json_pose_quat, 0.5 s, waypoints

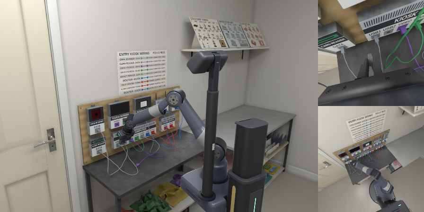R 581 374 156, 54 13 -83, 24 -97 0, 15. Base. Camera -827 844 820, 85 -46 -27, -48 -88 0
{"arm": {"position": [0.581, 0.374, 0.156], "rotation": [0.035, -0.950, -0.115, -0.287], "gripper": 0.015}, "base": [0.000, 0.000, 0.000]}

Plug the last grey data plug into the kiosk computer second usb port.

{"arm": {"position": [0.644, 0.296, 0.109], "rotation": [0.043, -0.949, -0.121, -0.288], "gripper": 0.000}}
